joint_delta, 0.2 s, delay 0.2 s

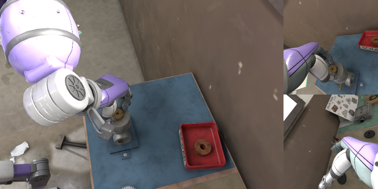R joints 88 107 -28 141 -117 67 -18, 467 -353 270, 88 37 -29, 26 -90 -36, 96, tips 15 -12 123, 21 106 124, 4 106 125, -13 107 122. L joints 154 8 -103 101 90 -101 130, 492 -12 131, 1 0 -100, -72 -69 -1, 27, tips 14 -25 124, 23 -68 125, 7 -67 125, -10 -40 66. Torso joints 321. Camera 471 -281 611, 16 52 -84, 96 -28 1

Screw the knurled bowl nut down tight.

R501501498500501498499500 L493476500460531465547495t501501500i500506500m500508500r500501500
